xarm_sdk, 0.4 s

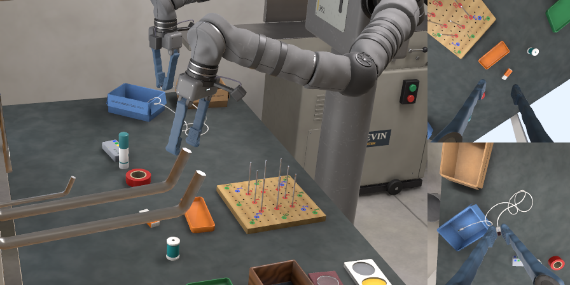R 577 -62 126, 0 0 -100, -39 92 0, 10. L 669 419 185, 20 -3 -98, 78 61 14, 62. Camera 1106 1764 899, -32 -84 -45, -94 33 5
right.set_servo_cartesian([576.8, -61.9, 125.7, 179.8, -0.1, -156.8])
right.set_gripper_position(71)
left.set_servo_cartesian([669.2, 419.1, 185.3, 171.9, 8.2, 127.0])
left.set_gripper_position(426)

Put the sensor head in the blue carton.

right.set_servo_cartesian([608.3, -109.5, 127.0, 180.0, 0.2, -177.0])
right.set_gripper_position(2)
left.set_servo_cartesian([669.2, 419.2, 185.3, 171.9, 8.2, 127.0])
